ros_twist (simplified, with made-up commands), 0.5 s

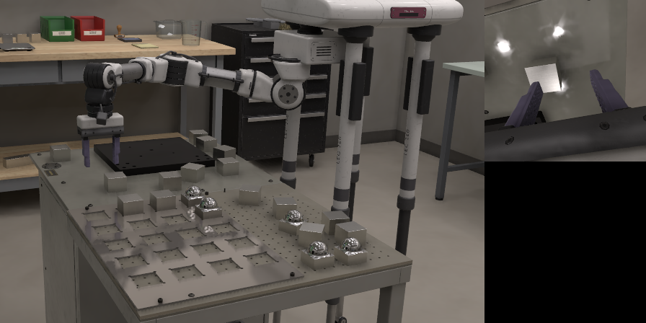R 856 93 86, 0 1 -100, 100 0 0, 66. Base. Camera 1339 1790 619, -45 -85 -29, -89 46 4

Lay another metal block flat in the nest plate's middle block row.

twist: {linear: {x: 0.024, y: -0.234, z: -0.001}, angular: {x: 0.00, y: 0.00, z: 0.00}}
gripper: {position: 0.066}
cmd_vel: {linear: {x: 0.000, y: 0.000}, angular: {z: 0.000}}
